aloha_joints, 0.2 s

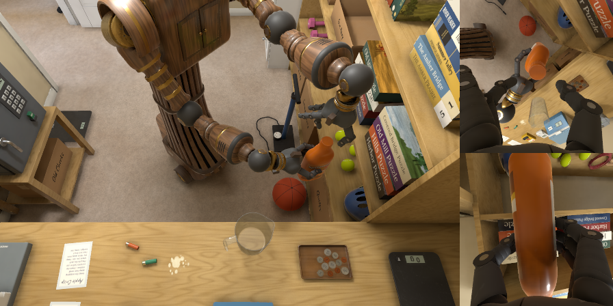R joints 28 -8 75 48 -65 -151, 723 5 115, 50 76 -41, -84 55 1, 54, tips 0 -36 145, 23 35 147, 0 36 147, -23 35 147. L joints 83 -20 26 -4 -110 -166, 725 9 305, 1 2 -100, 100 -8 1, 66, tips 0 43 145, 23 -102 130, 0 -41 147, -23 -102 130. Torso joints 811. Camera 863 -538 1056, -36 33 -87, 70 71 -2
[1.448, -0.350, 0.461, -0.068, -1.913, -2.894, 0.52, 0.000, 0.043, 0.145, 0.023, -0.102, 0.130, 0.000, -0.041, 0.147, -0.023, -0.102, 0.130, 0.494, -0.134, 1.303, 0.838, -1.139, -2.631, 0.43, 0.000, -0.036, 0.145, 0.023, 0.035, 0.147, 0.000, 0.036, 0.147, -0.023, 0.035, 0.147, 0.811]

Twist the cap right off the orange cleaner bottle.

[1.423, -0.352, 0.492, -0.078, -1.920, -2.897, 0.45, 0.000, 0.038, 0.145, 0.023, -0.103, 0.129, 0.000, -0.036, 0.147, -0.023, -0.103, 0.129, 0.491, -0.134, 1.312, 0.838, -1.142, -2.627, 0.31, 0.000, -0.013, 0.139, 0.023, 0.022, 0.145, 0.000, 0.022, 0.144, -0.023, 0.022, 0.144, 0.811]
